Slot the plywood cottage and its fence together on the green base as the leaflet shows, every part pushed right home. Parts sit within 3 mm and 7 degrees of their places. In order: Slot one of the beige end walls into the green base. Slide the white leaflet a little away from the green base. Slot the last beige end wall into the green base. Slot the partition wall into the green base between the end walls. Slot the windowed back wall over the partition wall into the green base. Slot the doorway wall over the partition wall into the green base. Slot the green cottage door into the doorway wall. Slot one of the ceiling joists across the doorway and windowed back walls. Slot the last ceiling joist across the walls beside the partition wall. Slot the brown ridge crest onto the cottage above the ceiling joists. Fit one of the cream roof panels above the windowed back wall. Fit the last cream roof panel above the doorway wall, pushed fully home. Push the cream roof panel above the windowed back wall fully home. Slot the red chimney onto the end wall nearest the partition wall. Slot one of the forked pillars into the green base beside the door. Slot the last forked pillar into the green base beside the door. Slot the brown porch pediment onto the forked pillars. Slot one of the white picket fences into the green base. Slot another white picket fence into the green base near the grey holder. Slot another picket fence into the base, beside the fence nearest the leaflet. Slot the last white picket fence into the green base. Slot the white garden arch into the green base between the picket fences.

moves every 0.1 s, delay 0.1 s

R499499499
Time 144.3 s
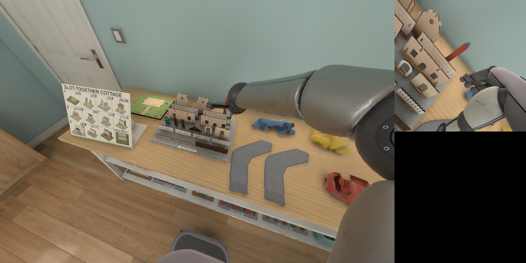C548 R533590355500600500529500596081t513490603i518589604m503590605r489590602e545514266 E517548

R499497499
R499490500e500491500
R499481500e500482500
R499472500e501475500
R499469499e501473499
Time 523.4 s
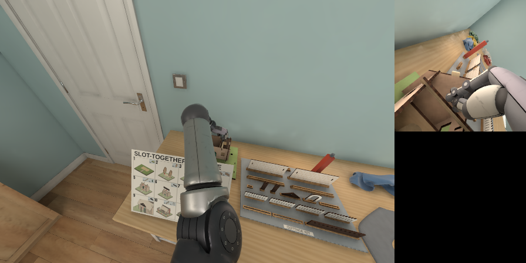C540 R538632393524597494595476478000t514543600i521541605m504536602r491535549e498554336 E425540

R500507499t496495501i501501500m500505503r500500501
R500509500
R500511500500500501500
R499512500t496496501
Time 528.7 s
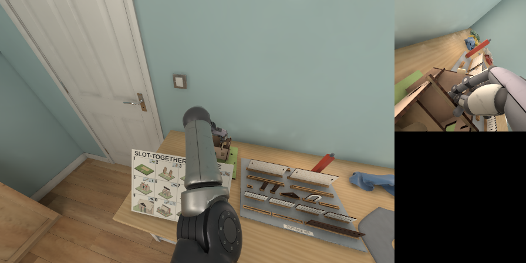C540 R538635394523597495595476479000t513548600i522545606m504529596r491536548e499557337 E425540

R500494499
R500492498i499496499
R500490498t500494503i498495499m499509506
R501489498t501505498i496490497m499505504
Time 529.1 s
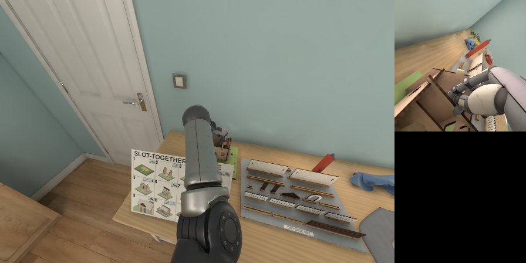C540 R538634393523597495595477479000t513547601i522544606m504531597r491535551e499556336 E425540

Rt502515490i495487494m499496498r500500499
Rt502514491m500496498r500501498
Rt502508495i496492496m500498499
Rt501509495m500498500
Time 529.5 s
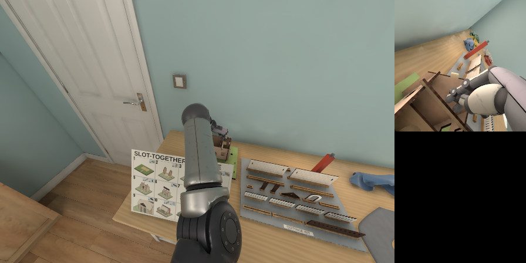C540 R538631394523597495595476479000t514548600i521538604m505535600r491535550e498554336 E425540

Rt501512492i496492496m499497499
Rt503515491i496490496m499495498r500500499
R499499499t500504498i497496498m499501501r500501498
Rt499496502i498499499m499505502
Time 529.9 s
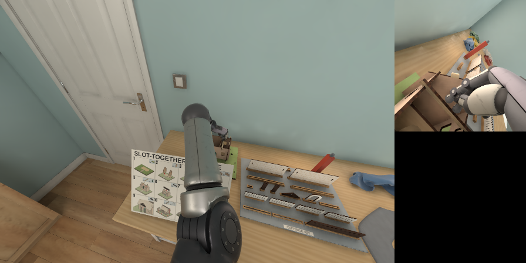C540 R538631394523597495595476479000t515549600i521539604m505534600r491536549e498554336 E425540

Rt500491504i501500498m500508503r500501498
Rm500508503r500499501
Rt500492504i501501499m499507503r500499502
R499498498t499490504i501501500m499508503r500498503
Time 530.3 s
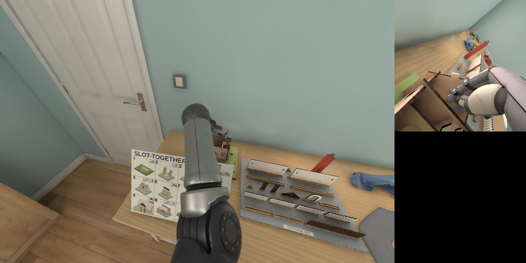C540 R538631394523597495595476479000t513547601i520540603m504536600r491537547e498554336 E425540

R497497498t499483505i502508502m499513504r500499504
R496496498t499479504i502513502m500517504r500499505
R495495497i502512501m500515503r500499505
Rt499483503i502511501m500512502r500499504
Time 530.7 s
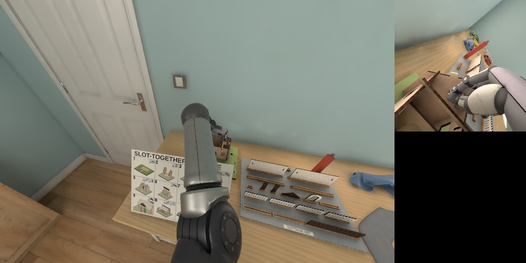C540 R538631393523597495595476479000t513543602i521544604m503544602r491535551e498553336 E425540

R498497498t499490500i500505500m501505500
Rt500495500m501502501
Ri499501501
R500501499i498500501
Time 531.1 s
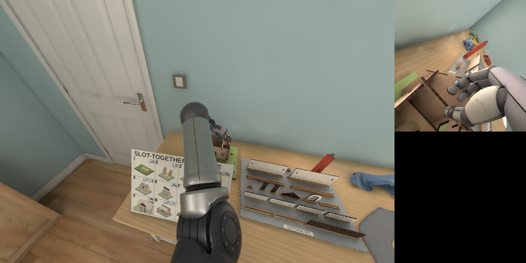C540 R537630393523597495595476479018t512525605i523554604m504555604r491534555e497552335 E425540

R500503499
R500504499
R500505499t501501499m500499500
R499505499i499499500m501499500
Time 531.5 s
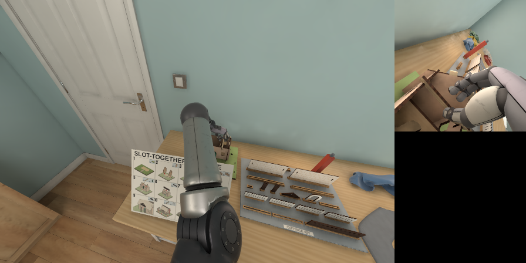C540 R537631393523597495595476479019t512523605i521555605m505555605r491534555e498553335 E425540

R499505499t501504500i499498500
R499505499t500505500i499494500m501496501
hold
R500502499t500506500i500494500m500495500
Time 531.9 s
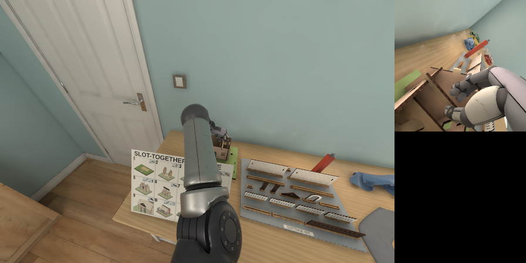C540 R537633393523597495595476479014t513526605i520553606m505554605r491534555e498555336 E425540

Rt500505500i500494500m500494500
Rt500505500i500499500m500494500
Rt500505500m500494500
Rt500502499i500496499m500498499
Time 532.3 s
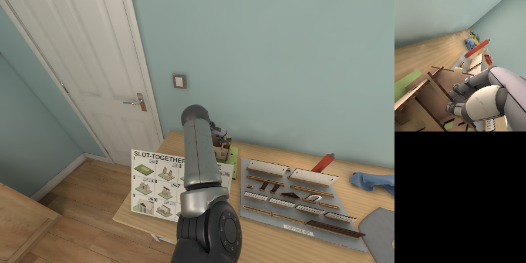C540 R537633393523597495595476479003t513532605i520548606m506548606r491534555e498555336 E425540

Rt501506497i499493498m499497497
Rt501511495i498490497m499494496r500500498
Rt501514494i498490496m499493496
Rr500500497
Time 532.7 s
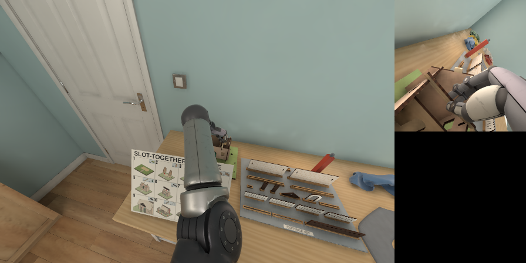C540 R537634393523597495595476479000t513534604i520547606m505546605r491534554e498555336 E425540

hold
Rr500500498
R500499499r500500498
R501499499
R502500499r500500498
R502500498
R503499498m500495498r500501498
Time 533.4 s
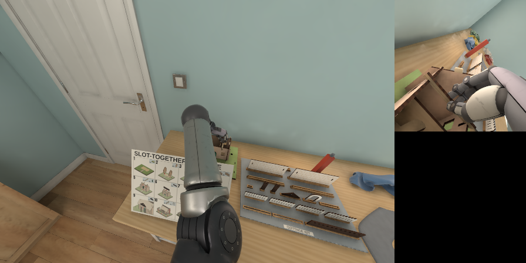C540 R537634393523597495595476479000t513534604i521546606m505546605r491534550e498555336 E425540

hold
R502500499
hold
R502501499t502514495r500501499
R501502499
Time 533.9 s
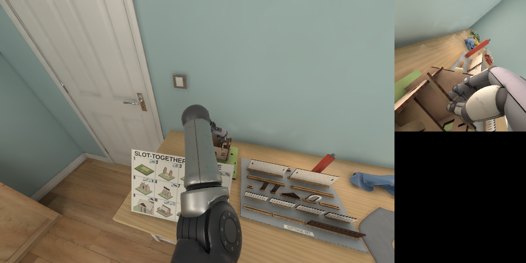C540 R538634393523597495595476479000t513533604i521545605m506545605r491535548e499555336 E425540

R501503499
R501504499
R501505499
R500500500
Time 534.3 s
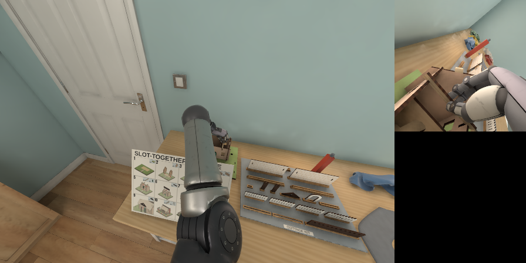C540 R538634393523597495595476479000t513533604i521545605m506545604r491536548e499556337 E425540

R501499499
hold
hold
Rt502515494i498493498m499498499r500501499
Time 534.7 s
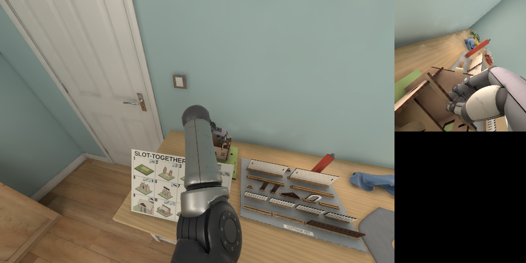C540 R538634393523597495595476479000t513533604i521545605m506545604r491536548e499555336 E425540

hold
hold
hold
R501501499
hold
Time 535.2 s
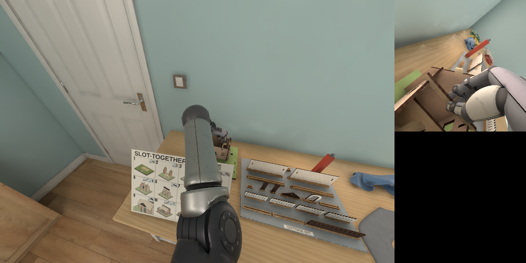C540 R538634393523597495595476479000t513533604i520545606m505545604r491536547e499555336 E425540

hold
Rt501513495
Rt501511496i498494498m500499500
Rt500509497i498495498m501500500
Rt500508497i499496498
R501501498r500499501
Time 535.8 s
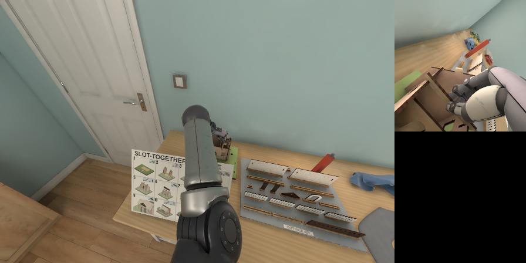C540 R538634393523597495595476479000t513533604i520545606m505545605r491537547e499555336 E425540

Rt501507498i499496499m500500501
R502500498i499497499r500499502
Rt500506498
Rt501506499m499498499r500500502
Rt501506498
hold
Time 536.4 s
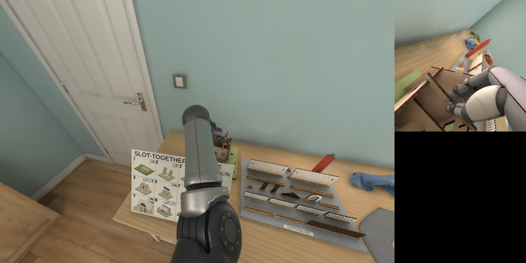C540 R539634393523597495595476479001t513531605i520545605m505545605r491535549e499555336 E425540

Ri500498499m500500499r500499501
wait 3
R499500499t500503499i500499500
R498501499t500499500i499500500
Rt500498500i500501500m500501500
R498500499t500497500i500502500m500503500
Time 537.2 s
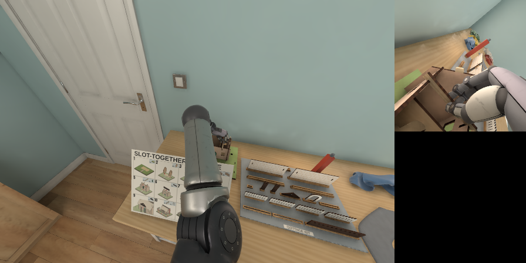C540 R538635393523597495595476479002t513531605i520546606m505546604r491535550e498555336 E425540

R497498500499500498500t500497500i500503500m500504500
R497496500498500495500m500503500
R497496500498500493500
R498496499498500492500
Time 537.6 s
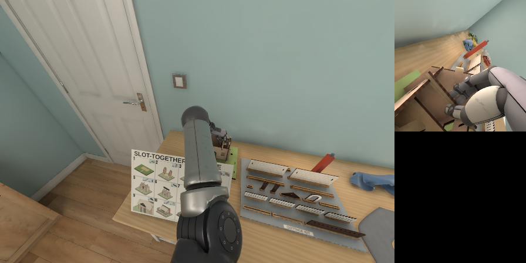C540 R538634393526596494594473479009t513528605i520549606m505549604r491535550e498556336 E425540

R500497499i500501500r500500502
Rm500501501r500499504
R502498498i500501500
R503498498i500501500r500500503
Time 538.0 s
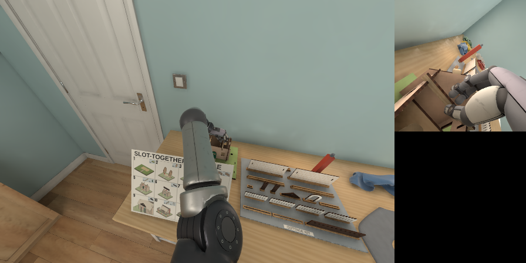C540 R538633393532594492592467480010t513528604i520550606m505550605r491534553e496559337 E425540

Rr500500502
R502499498
R502499498
R502499498t500501500
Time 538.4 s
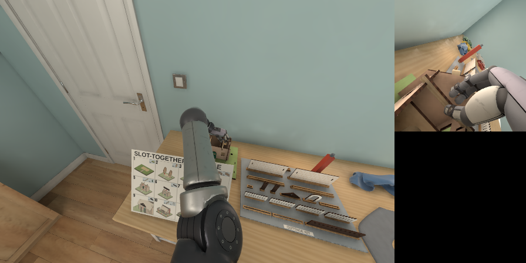C540 R539633393532594492592467480011t513527605i520550605m505550605r491534555e497558337 E425540

hold
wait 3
R499500499501501498500t500503499
R497501499503502497500
R497502499504502496500
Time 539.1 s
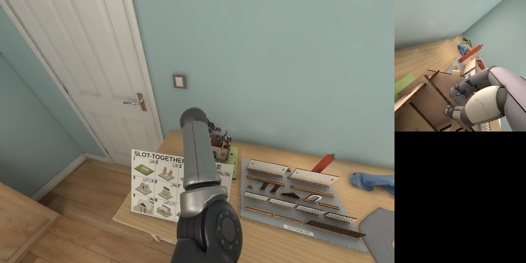C540 R539633393532594492592467479011t513527605i520551606m505550605r491534555e497558337 E425540

R497501499504502496500
R498501499504502496500
R498501499t500499500
R498500499502501498500
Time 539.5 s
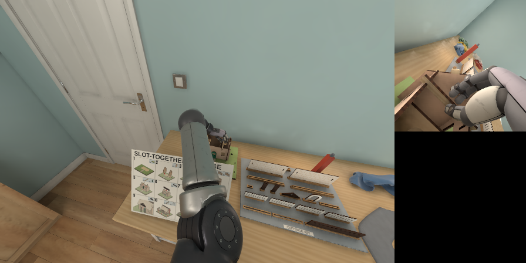C540 R538634393537593496590463475009t513529604i520551606m505550605r491534555e495560337 E425540

hold
hold
Rt500503500i500495500m500496500
Rt500504500i500494500m500495500
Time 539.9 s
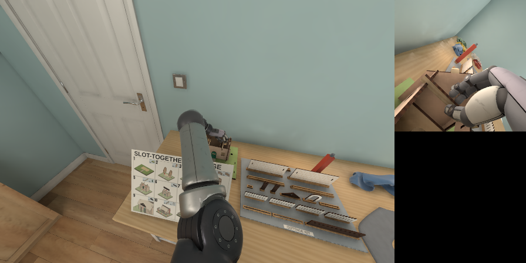C540 R538634393538592497589462474010t513528604i520551606m505550605r491534555e494561337 E425540

Ri500494500m500495500
Rt500504501i500494500m500494500
Rt500504500i500499499m500499499
Rt500504498i499496498m500497498
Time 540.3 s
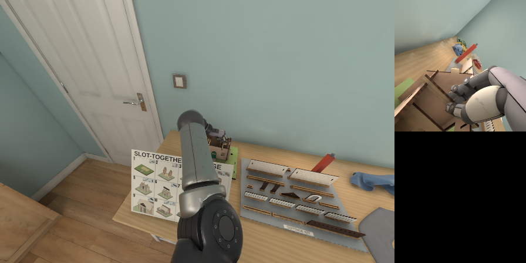C540 R538634393538592497589462474002t513531605i520546606m505546606r491534555e494561337 E425540

Rt502515493i497491496m499493495r500500498
Rt503524488i496486494m499487493
Rt504526486i496485493m499486492r500500497
hold
Ri497485493r500500498
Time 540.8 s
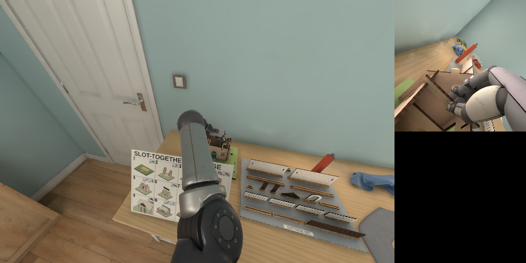C540 R538634393538592497589462474000t512533604i519544605m505544605r491534553e494561337 E425540

Rr500500498
Rr500500498
hold
Rt503525487r500501498
R500499499501500502500
R501499499502500505500
R502498498502500508500m499488493r500501498
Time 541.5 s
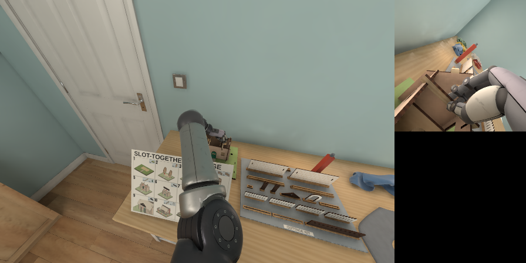C540 R538634393538592497589463474000t513533603i520544605m505544605r491534549e494560337 E425540

R502498498503500509500
R503498498503500510500
R503498498503500510500
R503498498503500509500
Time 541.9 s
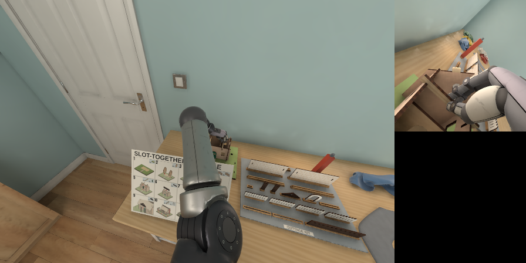C540 R538634393528596500592473473000t513533604i520544605m507544604r491535547e497556336 E425540

R503498498503500508500
R502498498502500507500
hold
Rt504527486i496487494m497489494r500501499
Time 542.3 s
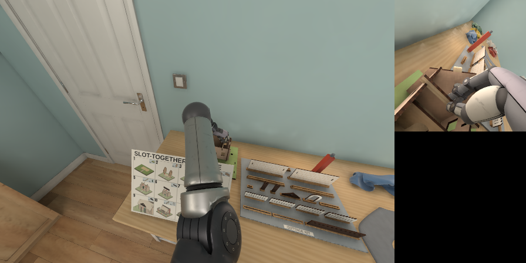C540 R539634392518598503595483472000t513532604i520543605m507543604r491535547e499552335 E425540

hold
hold
R500499499i493489495
R500500499
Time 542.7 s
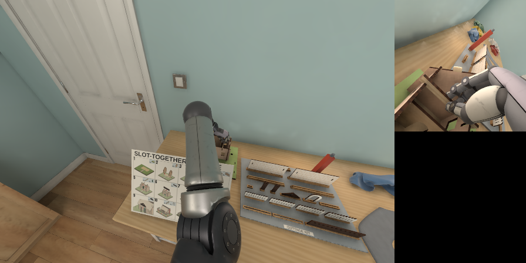C540 R539634392517599503595485472000t514532604i523542605m505543604r491536546e500552335 E425540

R500502499
R500503499i497487493
R500504499
R500505499
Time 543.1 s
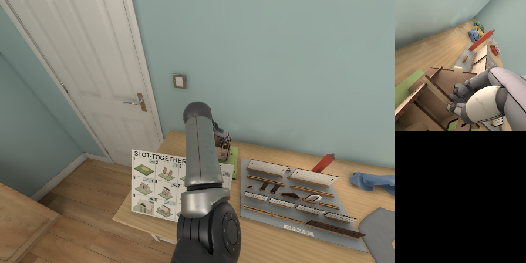C540 R539635393517598503595485472000t512532604i518543605m505543604r491536546e500552335 E425540

R499505499
R499506499i501486494m499490495
R499507499
R499508499
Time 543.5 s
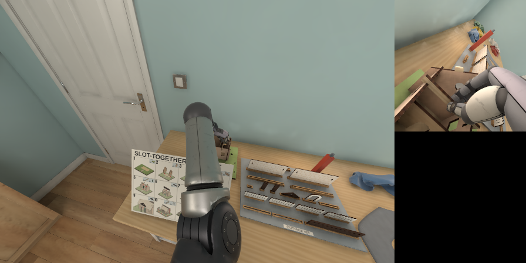C540 R539635393517598503595484472000t512533604i516543605m504544604r491536546e500553336 E425540

R499509499
R500500500500500500500t503526486i496487494
hold
hold
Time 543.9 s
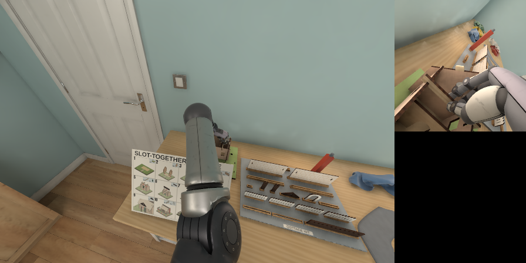C540 R539636393517598503595484472000t513533603i521543605m501544605r491536546e500553337 E425540

hold
R499500499
Rm503489494
hold
R499500499500500501500
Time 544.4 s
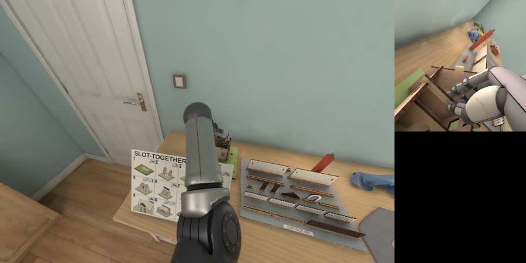C540 R539635393517598503595484472000t513533603i523543605m503544605r491536546e500553336 E425540

R499501500i493486493
hold
hold
hold
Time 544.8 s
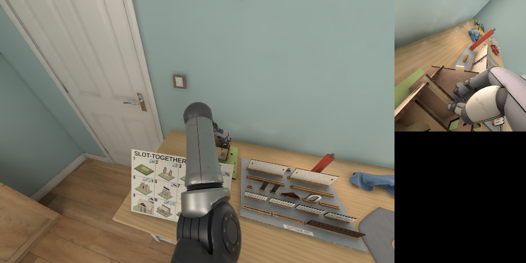C540 R539635393517599503595485472000t512534603i517544605m505544605r491536546e500553336 E425540

R499500498499500498500t503522490m499490495
R498500498497500497500t501509497i501493498m500496498
R498500499496501496500t500499500i501500500m500501500
R498500499497501497500t500498500i500502500m500502500
R498497499498500498500t500497500i499503500m500503500
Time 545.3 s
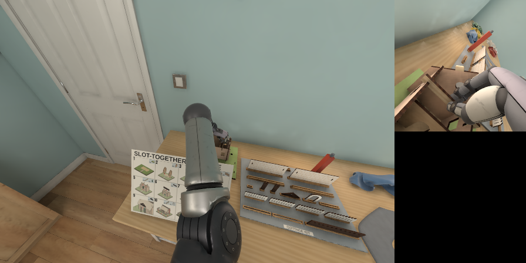C540 R538635393519598501594482472000t512533604i517545606m506545606r491536546e499554336 E425540

R498493499t500496500i499504500m500503500
R498488499t500495500i500507500m500506499r500499503
R499486499t500497501i501505500m500504500r500498505
R500489499i502503500r500498506
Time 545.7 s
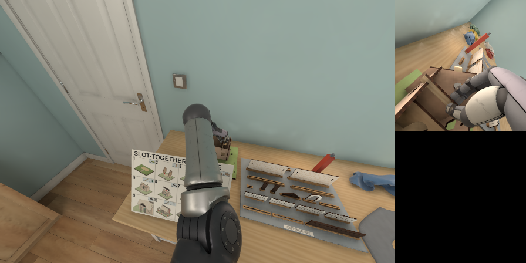C540 R538634393521598499594479473008t512529603i516549606m506549605r491536547e499554336 E425540

Rr500498506
R500497499i502500500r500499504
Rt500499500r500500503
Rt500504500i502494500m500495500
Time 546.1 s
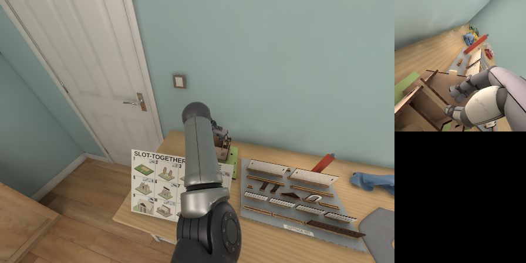C540 R538631393521598499594479473013t512527604i519552606m506552606r491533554e499552335 E425540

Rt500505500m500494500
Ri500493499m500494499
Rt500505500i500493499m500494499
Rt500505500m500495500
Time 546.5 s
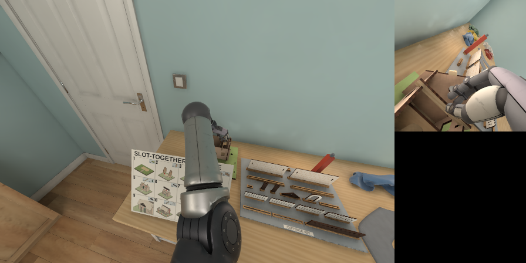C540 R538631393521598499594479473002t512531604i520546606m506546605r491534555e499552335 E425540

Rt500505500
Rt501503499i499498499m499499499
Rt501509496i498495498m499495497r500500499
Rt501510496r500500497
Rt501505499i500498500m500497500
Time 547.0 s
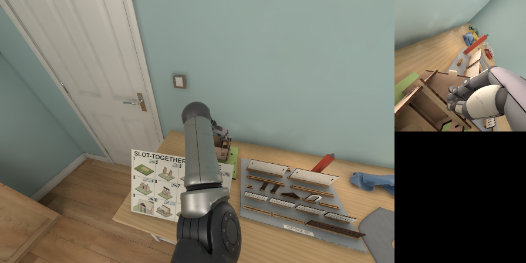C540 R538631393521598499594479473000t512535604i520542605m505543605r491534555e499552335 E425540

Rm500498500
Rr500500498
Rt500503499r500501498
Rr500500499
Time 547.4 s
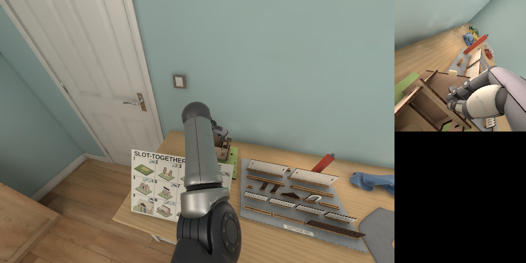C540 R538631393521598499594479473000t513536605i520542606m505542606r491534551e499552335 E425540

Rr500500501
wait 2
Rr500500501
hold
R500499500500501499500
R500500500
R500502500
hold
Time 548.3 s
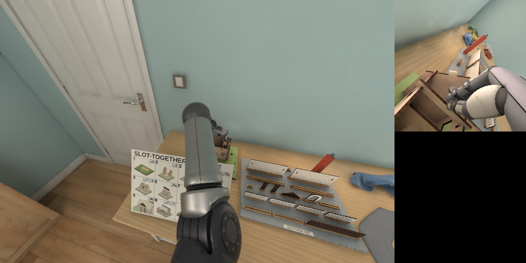C540 R538631393522598499594479472000t512535605i520542605m505542605r491534553e499553336 E425540

R499503499
R500503499
R500503499
R500504499
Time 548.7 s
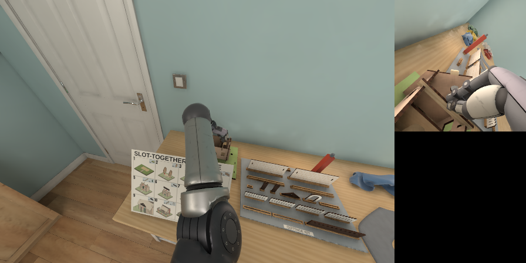C540 R538632393522598499594478472000t512535605i520542605m505542605r491534553e499554336 E425540

R500505499t500504499
R500506499
R500507499
R500507499t501509497i499496499m500497499
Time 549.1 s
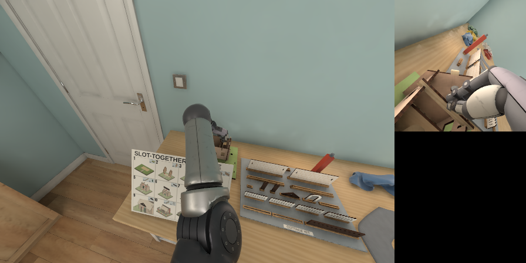C540 R538633394522597499594478472000t512535605i520541605m505541604r491534553e499555337 E425540

R499508499t502514495i498494498m499495498r500500498
R499508499t502516493i497493497m499494497
R499509500r500500498
R499508499t503519492i497490496m500491496r500500498
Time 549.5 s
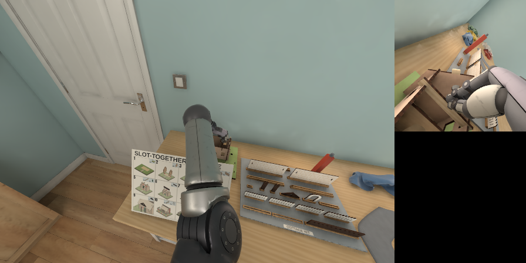C540 R539633394522597499594478472000t512537604i520541605m504541604r491534552e499555337 E425540

R499509499t503518492r500500498
R500510499
R500510499r500501498
R501508499i496493497
